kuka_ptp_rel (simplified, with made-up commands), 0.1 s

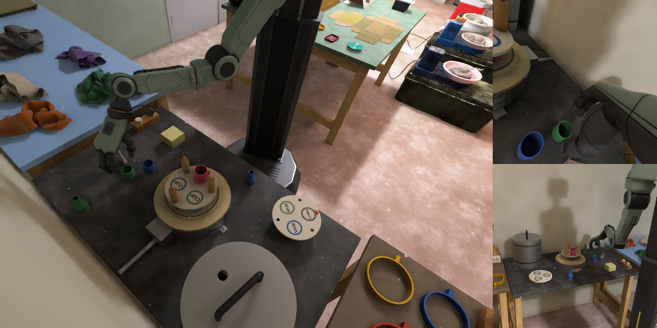R joints 43 30 65 24 -66 -42, 629 -383 91, 0 0 -100, 100 -9 0, 62, tips 19 16 149, 31 97 150, 9 97 150, -13 49 79. Torso joints 668. Base. Camera 1050 161 816, -61 -14 -78, -32 95 8

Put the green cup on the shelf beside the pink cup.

PTP_REL {A1 0.00, A2 0.06, A3 -0.63, A4 0.10, A5 0.52, A6 -0.25}
GRIP(61.0)
SET_thumb({thumb_x 0.0, thumb_y 1.0, thumb_z 0.0})
